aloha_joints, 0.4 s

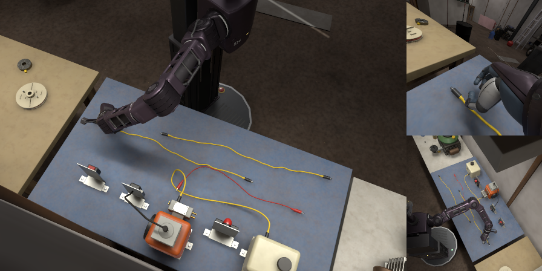R joints 118 64 108 90 10 40 -40, -101 -569 44, -30 -25 -92, -65 76 0, 9, tips 15 24 90, 15 55 91, 5 37 63, -8 34 55, -18 33 50. Torso joints 637. Base. Camera 592 -745 1197, -27 32 -91, 73 69 2
[2.063, 1.118, 1.881, 1.564, 0.180, 0.693, -0.695, 0.11, 0.015, 0.024, 0.090, 0.015, 0.055, 0.091, 0.005, 0.037, 0.063, -0.008, 0.034, 0.055, -0.018, 0.033, 0.050, 0.637, 0.000, 0.000, 0.000]

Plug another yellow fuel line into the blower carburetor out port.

[1.865, 1.224, 2.114, 1.346, 0.104, 0.829, -0.430, 0.11, 0.015, 0.023, 0.090, 0.015, 0.055, 0.091, 0.005, 0.037, 0.062, -0.008, 0.034, 0.055, -0.018, 0.033, 0.050, 0.637, 0.000, 0.000, 0.000]
